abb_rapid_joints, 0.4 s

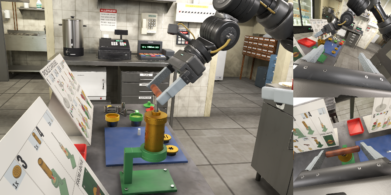R joints 121 14 -121 114 -68 -24 15, 613 -156 263, 69 -9 -72, -14 -99 0, 110. L joints 46 44 -29 127 -50 15 -97, 447 83 329, 7 -99 -15, -99 -8 8, 110. Torso joints 796. Camera 836 415 431, -31 -91 -29, -95 31 5
T_ROB_R: MoveAbsJ [121.4,14.1,-121.2,114.1,-68.5,-23.9,15.3], vmax, fine, tool0;
T_ROB_R: g_MoveTo 109.9;
T_ROB_L: MoveAbsJ [46.4,43.7,-28.8,126.8,-50.2,14.5,-96.8], vmax, fine, tool0;
T_ROB_L: g_MoveTo 110.0;
Set_torso [796.0];

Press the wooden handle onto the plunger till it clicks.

T_ROB_R: MoveAbsJ [119.2,16.7,-118.4,103.0,-65.7,-4.9,2.3], vmax, fine, tool0;
T_ROB_L: MoveAbsJ [46.4,43.7,-28.8,126.7,-50.2,14.6,-96.9], vmax, fine, tool0;
